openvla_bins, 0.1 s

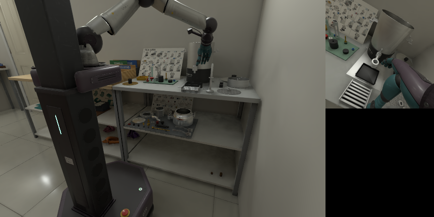R 229 -285 965, -18 88 43, 36 -35 86, 96, tips 15 -21 118, 21 114 119, 4 115 120, -12 117 116, -29 114 96. Base. Camera 1044, -2 -93 -37

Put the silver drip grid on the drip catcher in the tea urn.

124 137 120 128 128 128 255 128 124 126 128 131 127 128 130 127 128 128 128 128 128 128 128 128 128
